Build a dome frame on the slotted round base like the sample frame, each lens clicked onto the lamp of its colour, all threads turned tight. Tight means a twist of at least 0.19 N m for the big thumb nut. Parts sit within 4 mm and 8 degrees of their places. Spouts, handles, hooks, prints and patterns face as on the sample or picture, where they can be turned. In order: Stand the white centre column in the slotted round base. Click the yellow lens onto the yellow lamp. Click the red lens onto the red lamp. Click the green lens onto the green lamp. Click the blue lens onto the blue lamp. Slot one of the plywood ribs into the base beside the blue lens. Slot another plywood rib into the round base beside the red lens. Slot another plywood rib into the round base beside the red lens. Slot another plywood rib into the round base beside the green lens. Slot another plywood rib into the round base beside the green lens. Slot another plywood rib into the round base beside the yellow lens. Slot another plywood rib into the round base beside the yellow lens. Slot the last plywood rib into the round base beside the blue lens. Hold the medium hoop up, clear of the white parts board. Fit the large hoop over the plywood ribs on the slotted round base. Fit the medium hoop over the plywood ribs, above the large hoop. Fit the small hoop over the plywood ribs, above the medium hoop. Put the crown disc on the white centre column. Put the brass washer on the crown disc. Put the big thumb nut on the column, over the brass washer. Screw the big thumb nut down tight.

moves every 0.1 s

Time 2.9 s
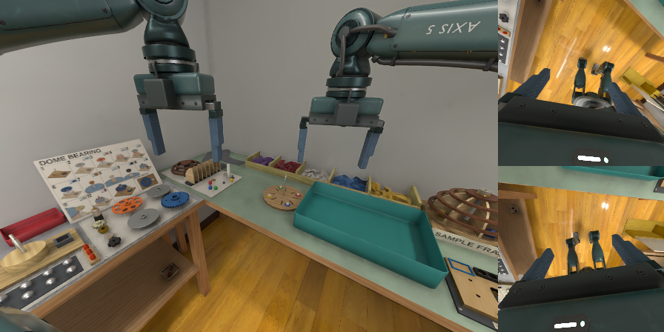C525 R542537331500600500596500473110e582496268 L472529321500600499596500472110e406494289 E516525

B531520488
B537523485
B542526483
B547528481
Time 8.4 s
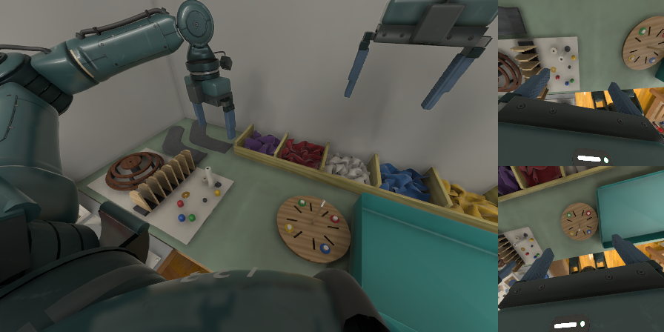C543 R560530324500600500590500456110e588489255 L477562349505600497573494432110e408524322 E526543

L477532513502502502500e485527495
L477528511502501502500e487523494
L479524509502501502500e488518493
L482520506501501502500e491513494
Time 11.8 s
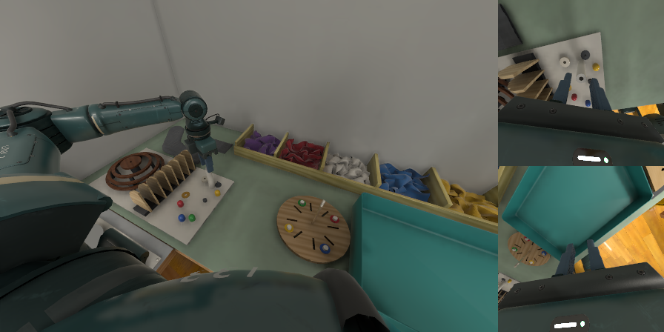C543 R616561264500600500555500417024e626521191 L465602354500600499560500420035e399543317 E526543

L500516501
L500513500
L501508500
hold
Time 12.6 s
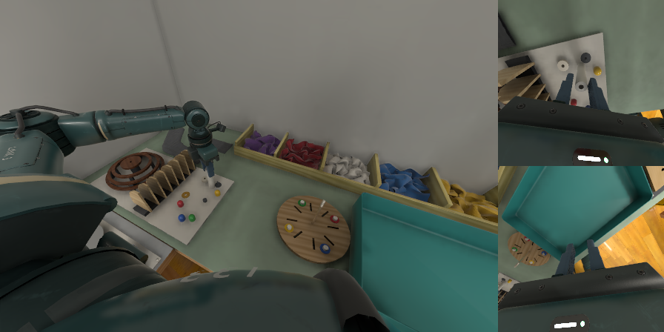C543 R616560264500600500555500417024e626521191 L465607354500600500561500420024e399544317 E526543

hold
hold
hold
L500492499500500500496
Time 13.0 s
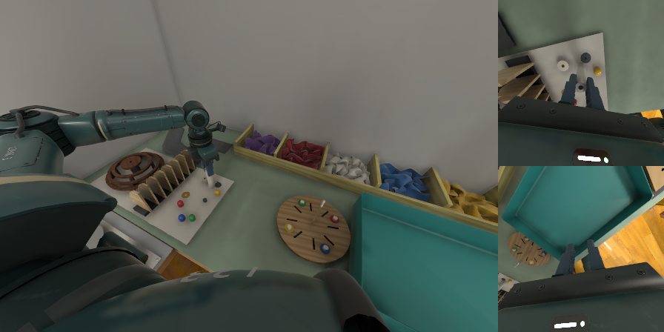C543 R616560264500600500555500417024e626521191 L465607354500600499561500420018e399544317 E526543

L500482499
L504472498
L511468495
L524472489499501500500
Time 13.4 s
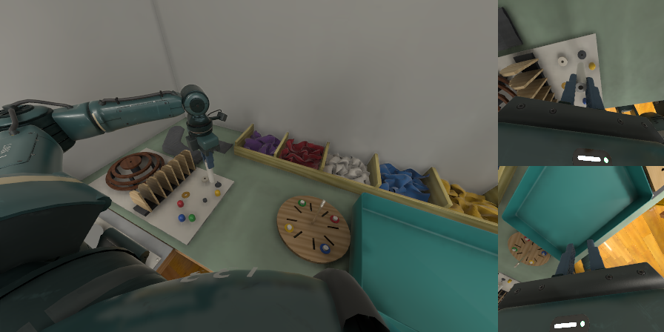C543 R616560264500600500555500417024e626521191 L468595352500600500561500420018e400542318 E526543

L536478484
L548481479500502500500e530493523
R500500500 L555481475e539490524
L557481473500502500500e544490524
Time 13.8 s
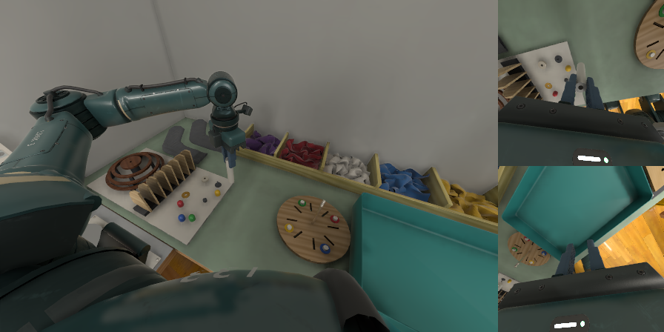C543 R616560264500600499555500417024e626521191 L489586342500600499559500419018e413539327 E526543

L558481474
L557480474500502499500
L558480474500502499500
L557481474500502499500
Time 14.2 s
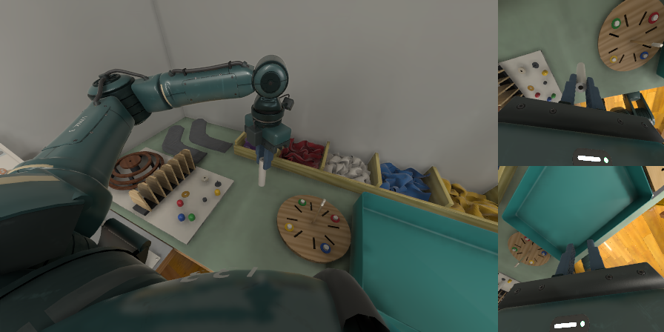C543 R616559264500600500555500417024e626521191 L513577331500600499556500417018e436534335 E526543

L558481474500502500500e560485505
L557480474500502499500e561482499
L556481474500502499500
L550486477500502499500
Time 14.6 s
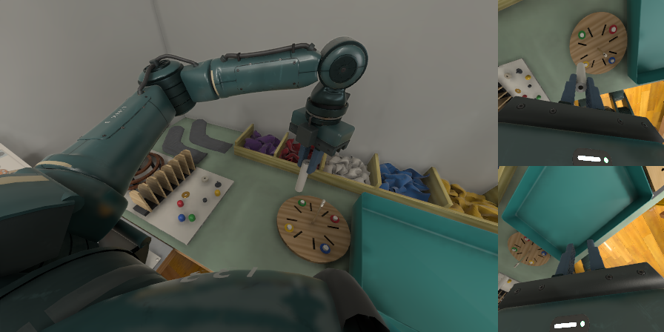C543 R616560264500600499555500417024e626521191 L537570320500600499554500416018e461529335 E526543

L542492480
L533499485
L525504489500501500500
L514504494
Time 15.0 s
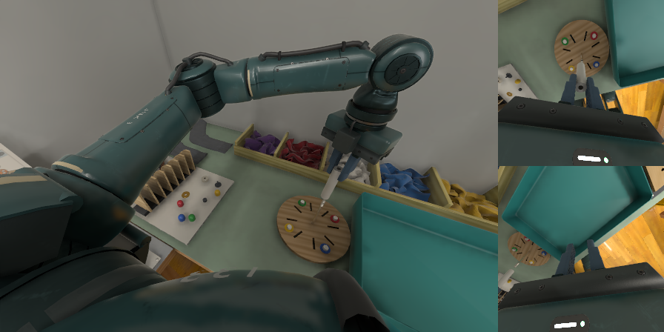C543 R616560264500600500555500417024e626521191 L550570313499600499553500415018e477527331 E526543

hold
hold
L499500500
L500501500
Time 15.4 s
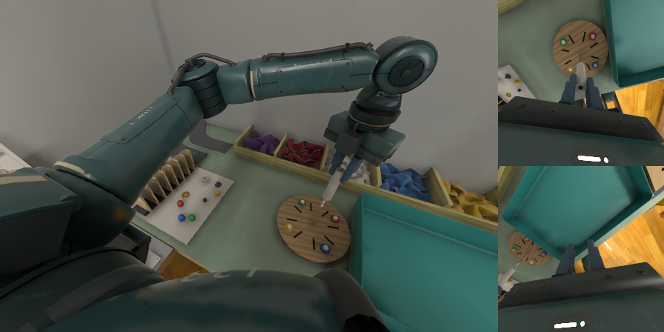C543 R616560264500600500555500417024e626521191 L551570313500600499553500415018e478527330 E526543

L500505501
L499509502
L499509502
L499508500
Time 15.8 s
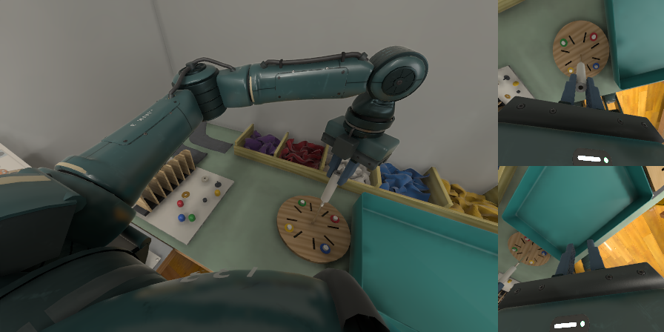C543 R616560264500600500555500417024e626521191 L550573314500600499553500415018e478529331 E526543

L500511500
L500516500
L500521500e500507501
L500524500
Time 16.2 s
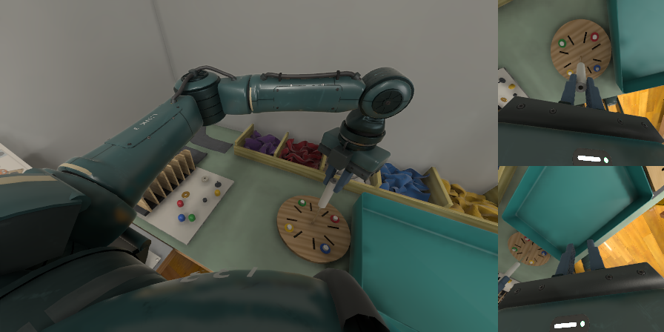C543 R616560264500600500555500417024e626521191 L550581314500600500553500415018e477532331 E526543

L500526500
L500527500500499500500
L499528500
L500527500
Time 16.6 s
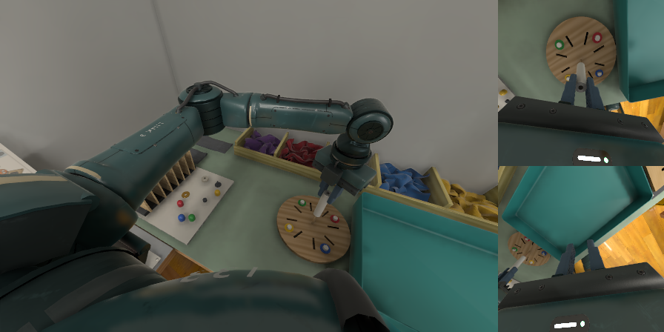C543 R616560264500600500555500417024e626521191 L550592314500600499553500415018e477538332 E526543

L500525500
L500523500
L500520500
L499518500
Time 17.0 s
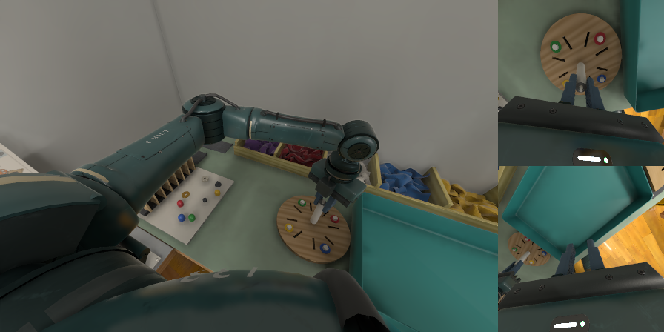C543 R616560264500600500555500417024e626521191 L550602314500600499553500415018e477543332 E526543

L499512500
L500508500
hold
hold
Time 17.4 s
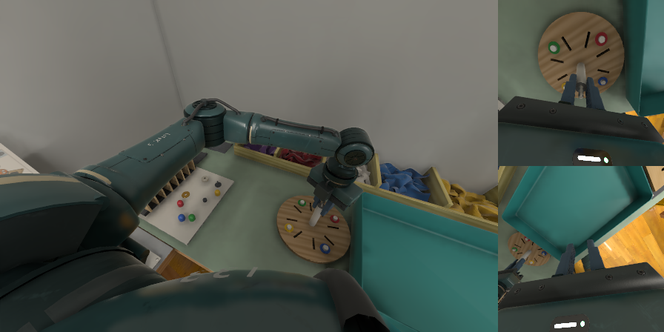C543 R616560264500600500555500417024e626521191 L550605314500600499553500415018e477546332 E526543

hold
L500500500500500500512
hold
hold
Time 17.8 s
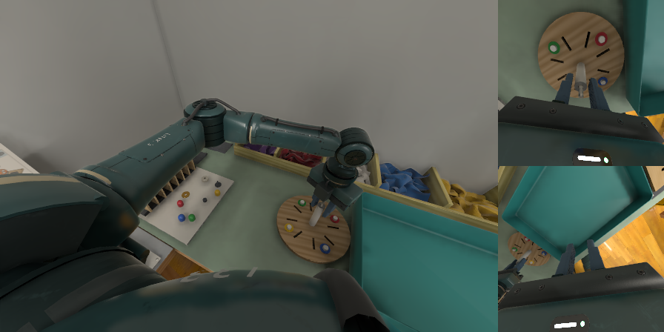C543 R616560264500600500555500417024e626521191 L550605314500600499553500415030e477546332 E526543

hold
L500495500
L500486500e499488501
L500473500
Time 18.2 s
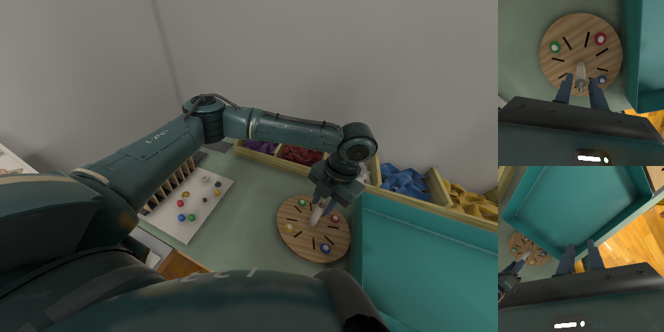C543 R616560264500600500555500417024e626521191 L550601314500600499553500415030e477543332 E526543

L499460500
L494457502
L486463505
L476477509500499500500
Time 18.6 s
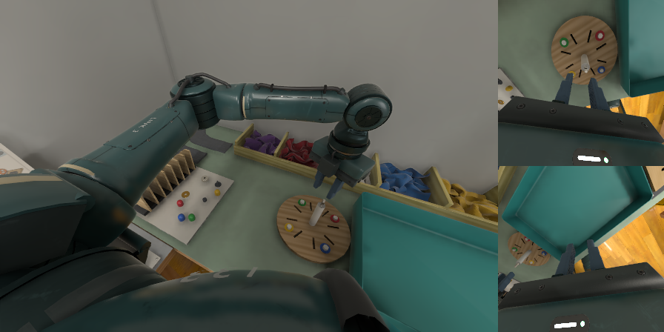C543 R616560264500600500555500417024e626521191 L546584315500600500553500415030e474535333 E526543

L468493512500498500500
L459509516500496500500
L451521519500495500500e448511508
L445527521499495501506e441512504
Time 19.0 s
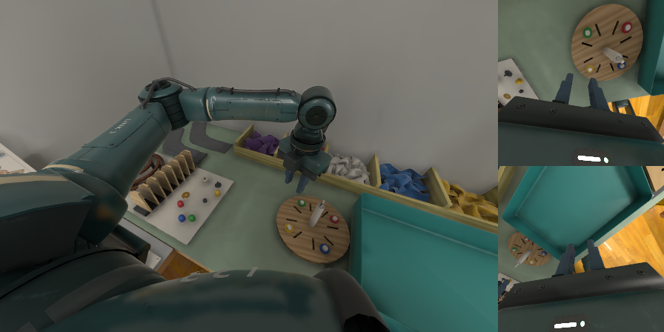C543 R616561264500600500555500417024e626522191 L528591322500600499558499419030e456539336 E526543

L443528522499495501500e440511500
L442529522500495501500
L442527522500495500500
L442528522500495500500
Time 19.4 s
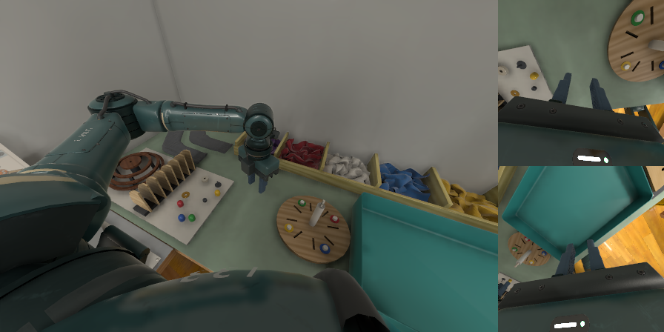C543 R616560264500600500555500417024e626521191 L503601332500600499564499423036e430543334 E526543

L442529522500496500500
L443528522500497501500
L444527521
L452523518e465500478
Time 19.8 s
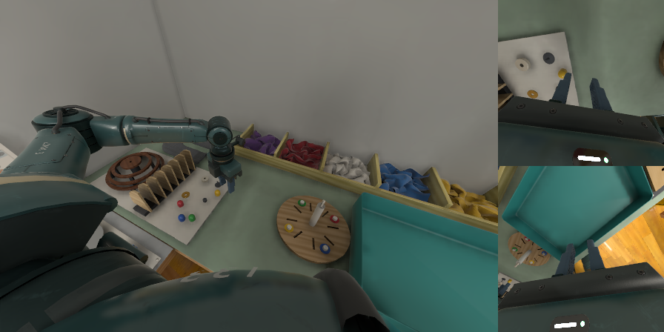C543 R616560264500600500555500417024e626521191 L479613342500600499567499426036e409547324 E526543

L464517513e475498483
L479509509
L491504504
L498501501
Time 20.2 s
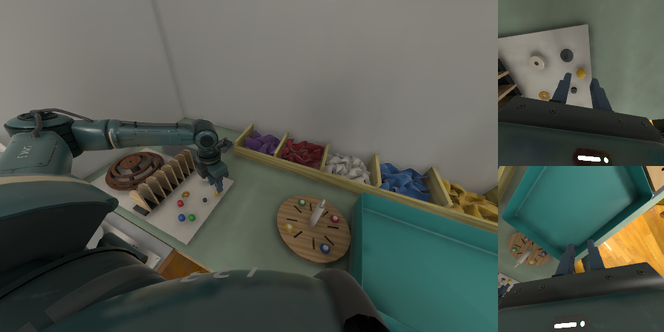C543 R616560264500600500555500417024e626521191 L471617345500600499567499426036e402546320 E526543

hold
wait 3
L501500499
hold
L501500500
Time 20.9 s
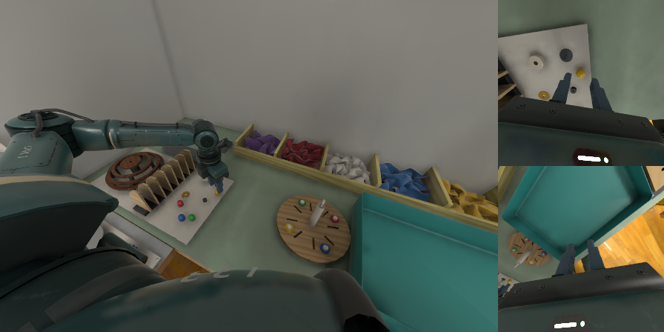C543 R616560264500600500555500417024e626521191 L472617344500600499567499426036e402546320 E526543

hold
hold
L500506500
L499513500
L499517501
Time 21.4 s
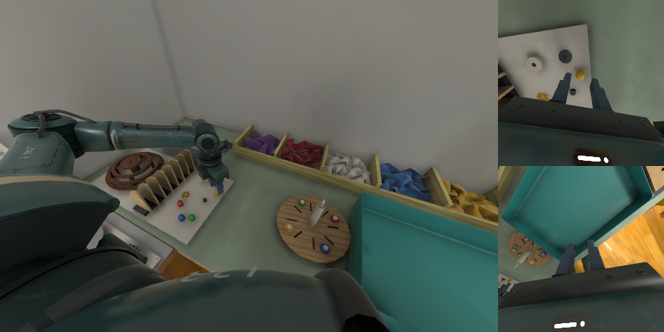C543 R616560264500600500555500417024e626521191 L472620345500600499567499426036e402547320 E526543

L499517501
L500513500
L500508499
hold
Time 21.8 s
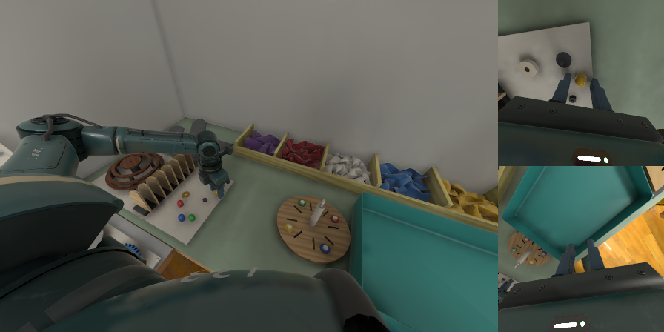C543 R616560264500600500555500417024e626521191 L471625345500600499567499426036e403549320 E526543

L500501500
L500500500500500500464
hold
hold
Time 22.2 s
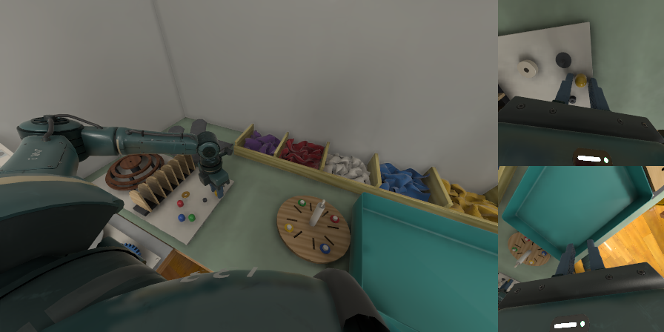C543 R616560264500600500555500417024e626521191 L471625345500600499567499426026e403549320 E526543

hold
hold
hold
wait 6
L500491500
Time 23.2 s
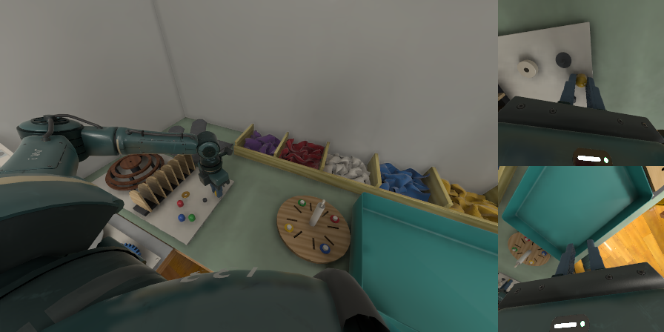C543 R616560264500600500555500417024e626521191 L471625344500600499567499426020e403549320 E526543

L501482499
L509476495500501500500
L519476489500501500500
L534481481500502500500e520496515
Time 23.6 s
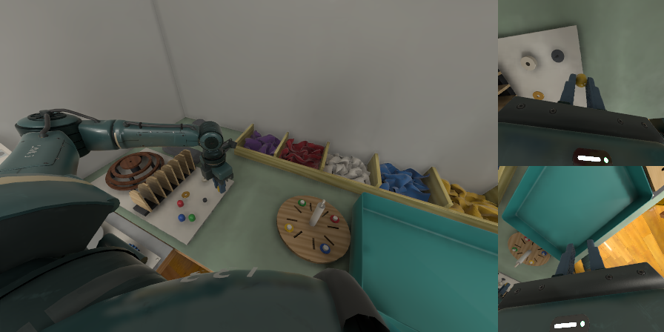C543 R616560264500600500555500417024e626521191 L477615341500600499566499425020e404547321 E526543

L545490475500504500500e531499521
L553494470500505500500e542504524
L557495467500505500500e551505524
L559495467500505500500e557503522
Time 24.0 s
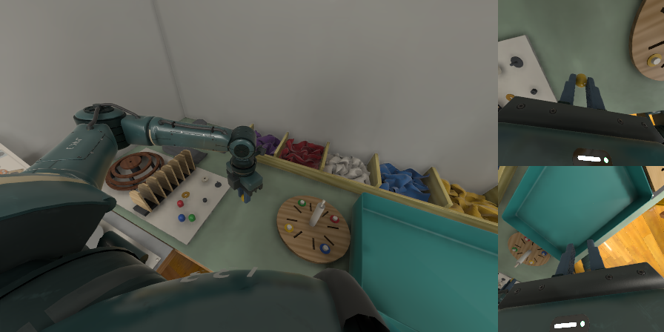C543 R616560264500600500555500417024e626521191 L500612328499600499561500420020e422548331 E526543

L559495467500506500500
L558494468499506499500
L554496469499505499500
L544503474
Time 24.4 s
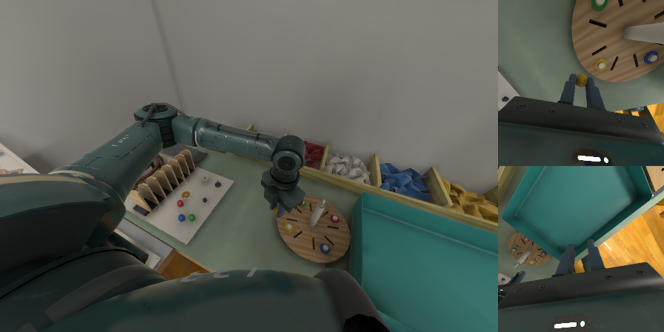C543 R616560264500600500555500417024e626521191 L523611314499600499554499416020e448549336 E526543

L533511481500502499500
L520519489e523508497
L510522494500501500500
L504515498
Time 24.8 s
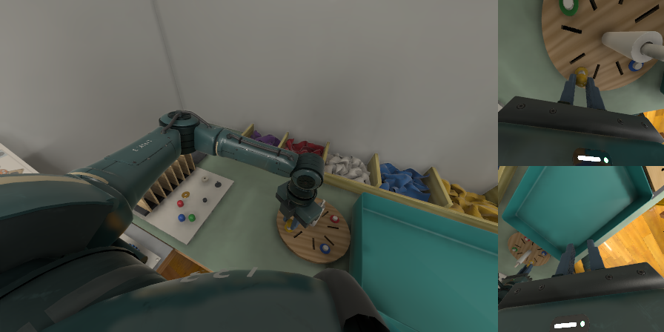C543 R616560264500600500555500417024e626521191 L531618309499600499553499415020e460553335 E526543

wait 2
L499500500
hold
L499502500
L499504499
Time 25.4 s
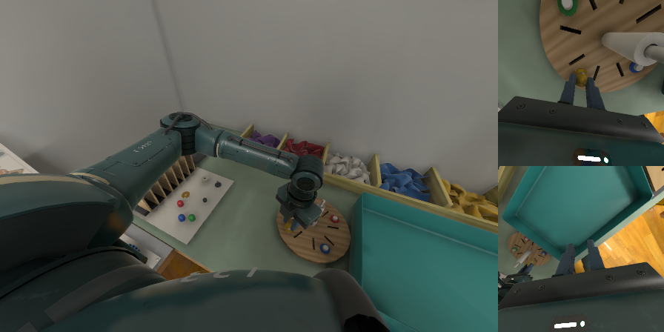C543 R616560264500600500555500417024e626521191 L531619310499600499553499415020e460554335 E526543

L499505499
L500506500
L500507501
L500507500
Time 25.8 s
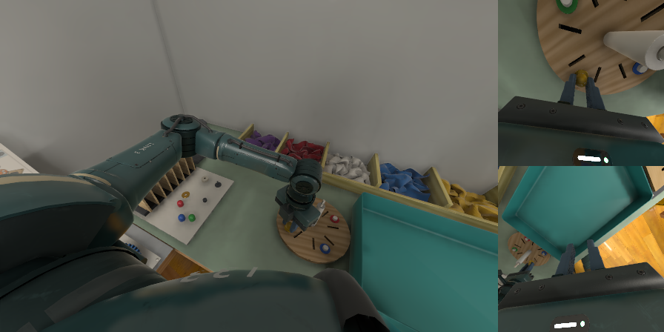C543 R616560264500600500555500417024e626521191 L531621310500600499553499415020e460555334 E526543

L499508500
L500507500
L500507500
L500509500
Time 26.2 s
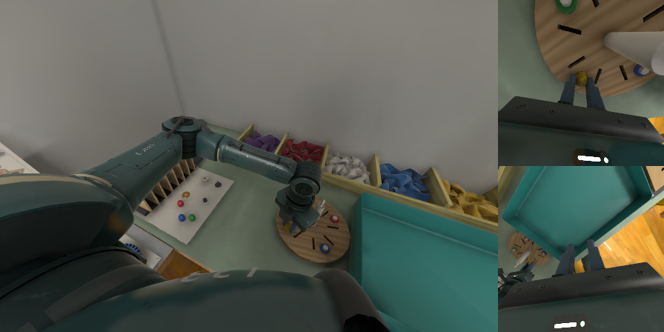C543 R616560264500600500555500417024e626521191 L531623310499600499553500415020e460556335 E526543

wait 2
L499506500
L499502500
L500500500
L500499500
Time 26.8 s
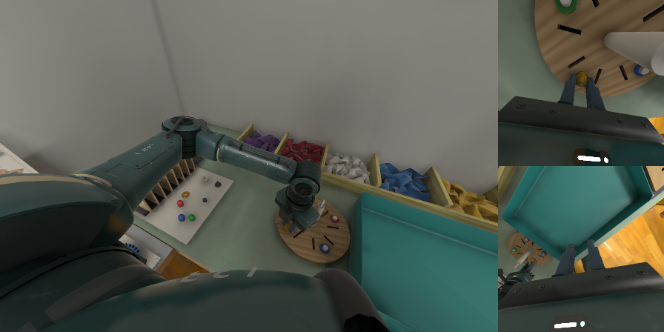C543 R616560264500600500555500417024e626521191 L530623310499600499553500415020e460556334 E526543

hold
hold
L500498500500500499511
hold
L500499500
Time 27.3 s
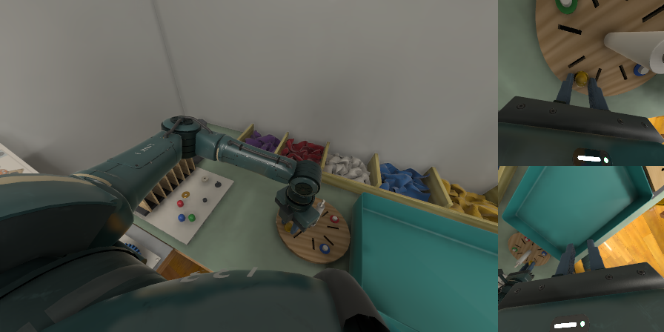C543 R616560264500600500555500417024e626521191 L530622310500600499553500415031e460556334 E526543

hold
L500499499
L500492499
L499484500
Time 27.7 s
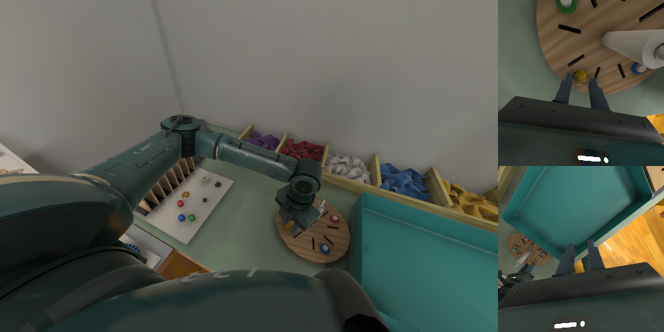C543 R616560264500600500555500417024e626521191 L530620309500600499553499415031e460555334 E526543

L496475502500501500500
L490471503500502500500
L480476505500504500500
L470486508500506500500
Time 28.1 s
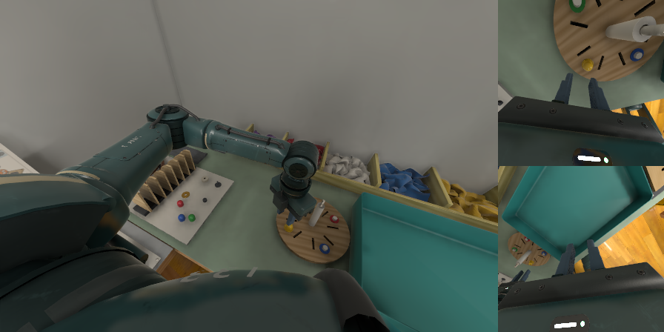C543 R616560264500600500555500417024e626521191 L524610311500600499549499413031e454550336 E526543

L458496511500510500500e455491500
L447503513500514501500
L442506514500517501500
L439507514500518500500
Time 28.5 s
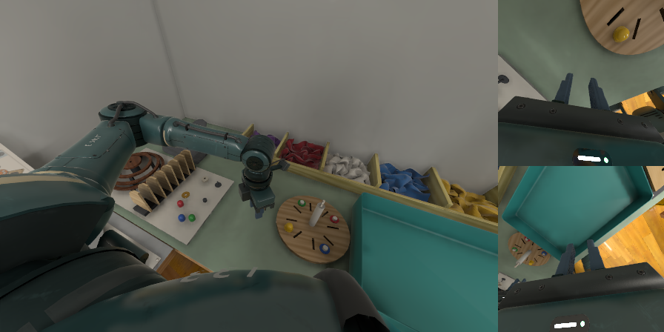C543 R616560264500600500555500417024e626521191 L502611317500600499529499404031e432548334 E526543

L439507515500519500500
L439506515500520501500
L439506515500519501500
L439507515500518501500
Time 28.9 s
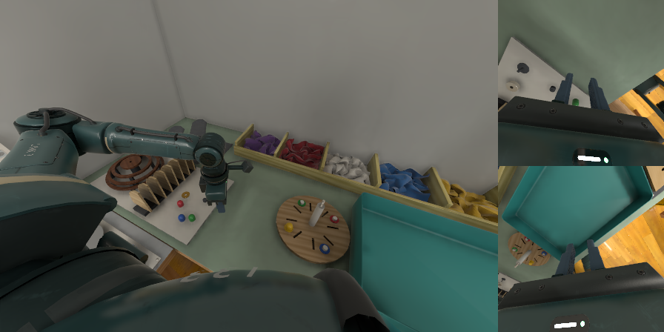C543 R616560264500600500555500417024e626521191 L476613324501600499502499400031e404546321 E526543

L438507515500516501500
L439506515500513500500
L441505515500508500500
L445505513
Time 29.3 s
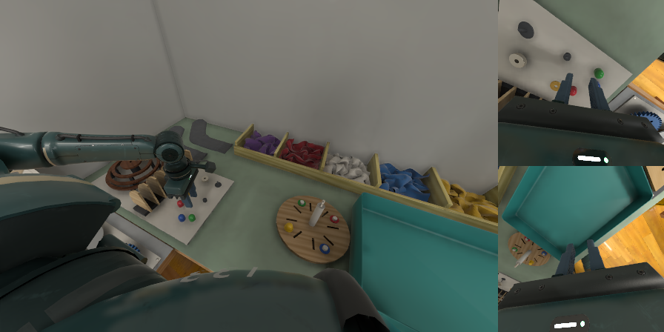C543 R616560264500600500555500417024e626521191 L451616330501600499486499401031e385543302 E526543

L457504511
L471503507
L486502504
hold
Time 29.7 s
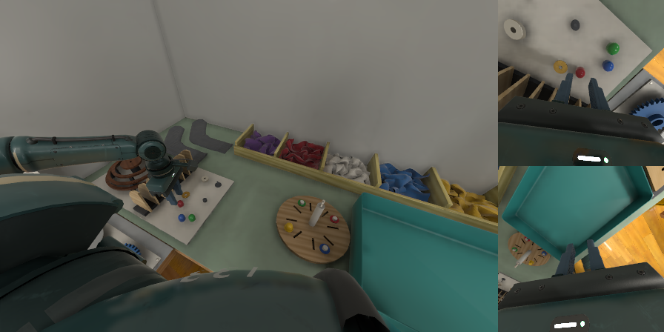C543 R616560264500600500555500417024e626521191 L440617333501600499486499401031e380540292 E526543

L500500500
hold
L500501500
L500507501
L501513501
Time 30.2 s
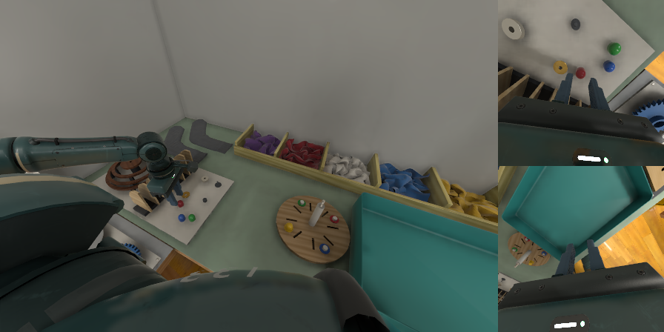C543 R616560264500600500555500417024e626521191 L440619333501600499486499401031e380540293 E526543

L501516501
L501516500
L500513500
L500508500
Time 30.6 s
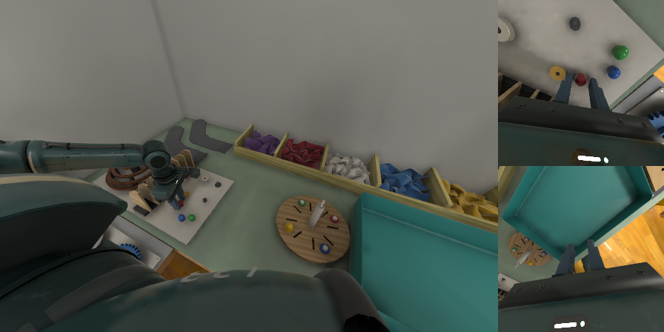C543 R616560264500600500555500417024e626521191 L440625333501600499486499401031e381541295 E526543

L500503500
hold
hold
L500500500500500500469
hold
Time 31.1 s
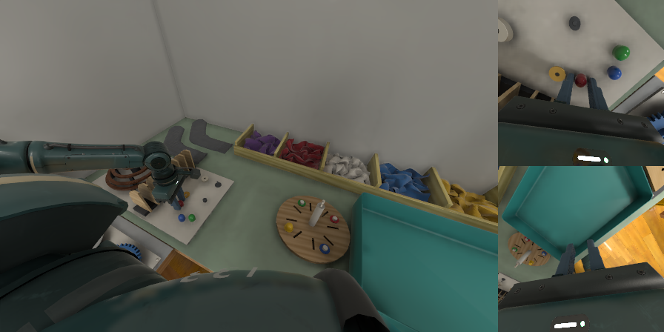C543 R616560264500600500555500417024e626521191 L440626333501600499486499401023e382542295 E526543

hold
hold
hold
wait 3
L501492500
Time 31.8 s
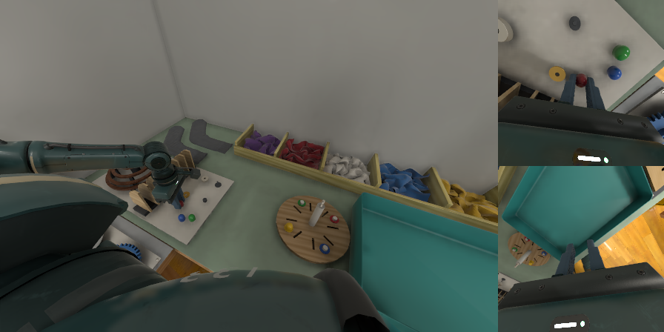C543 R616560264500600500555500417024e626521191 L440625333501600499486499401020e382542295 E526543

L502483500
L509477503500501500500
L519476506500502500500
L534482509500503500500
